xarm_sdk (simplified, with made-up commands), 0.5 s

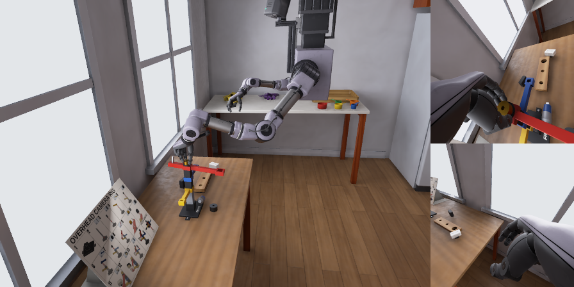R 459 -352 299, -8 46 -88, 99 17 0, 48, tips 15 16 124, 23 78 126, 5 79 125, -11 40 66, -27 38 59. L 584 464 284, -1 1 -100, -73 68 1, 27, tips 16 -25 124, 22 -67 125, 5 -68 125, -12 -43 56, -28 -40 51. Base. Camera 178 1701 897, 19 -90 -38, -98 -19 -5
right.set_servo_cartesian([459.4, -352.1, 298.6, -179.9, -28.1, 99.7])
right.set_gripper_position(423)
right.move_thumb(15.0, 15.6, 124.4)
right.move_index(23.3, 78.1, 125.7)
right.move_middle(5.0, 78.6, 125.2)
right.move_ring(-11.3, 40.2, 66.2)
right.move_little(-27.0, 37.5, 59.4)
left.set_servo_cartesian([583.9, 463.6, 283.8, 179.3, -0.1, -133.0])
left.set_gripper_position(240)
left.move_thumb(15.6, -25.5, 123.9)
left.move_index(22.3, -67.3, 125.2)
left.move_middle(5.0, -67.8, 124.9)
left.move_ring(-11.7, -42.6, 56.1)
left.move_little(-27.8, -40.3, 50.8)
base.move(0.0, 0.0, 0.0)

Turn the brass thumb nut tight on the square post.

right.set_servo_cartesian([459.4, -352.3, 298.6, -179.9, -28.0, 99.7])
right.set_gripper_position(424)
right.move_thumb(15.1, 15.5, 124.4)
right.move_index(23.8, 78.1, 125.7)
right.move_ring(-11.4, 40.3, 65.6)
right.move_little(-27.4, 37.9, 59.0)
left.set_servo_cartesian([585.0, 463.2, 284.0, 179.7, 0.1, -68.8])
left.set_gripper_position(333)
left.move_thumb(15.6, -20.3, 123.8)
left.move_index(22.6, -72.5, 125.2)
left.move_middle(5.0, -72.4, 124.9)
left.move_ring(-11.6, -39.9, 64.1)
left.move_little(-27.0, -37.7, 57.8)
base.move(-0.1, -0.2, 0.0)
